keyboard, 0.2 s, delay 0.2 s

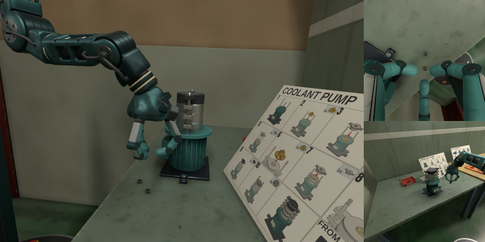R -66 194 449, -1 100 0, -100 -1 -10, 25, tips 0 -22 136, 17 10 136, -17 10 136. Base. Camera 287, 1 23 97, 100 -5 0

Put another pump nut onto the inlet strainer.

> a1 f12 s1 x2 thumb 0 1 0 index 2 1 1 middle -2 1 1
